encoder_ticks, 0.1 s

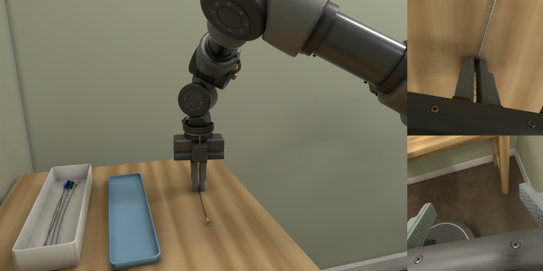R joints 92 34 -56 116 -63 21 -80, 453 -25 232, -2 82 -57, 100 0 -5, 110. L joints -36 128 8 97 -52 26 -69, 456 563 12, 0 0 -100, -19 -98 0, 5. Torso joints 547. Camera -212 743 349, 92 -26 -30, -28 -96 0
3097,2438,1414,3370,1329,2281,1134,110,1635,3507,2141,3156,1456,2338,1262,5,547

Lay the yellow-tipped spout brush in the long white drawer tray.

3098,2436,1413,3369,1328,2281,1134,110,1633,3507,2141,3155,1458,2337,1262,2,547
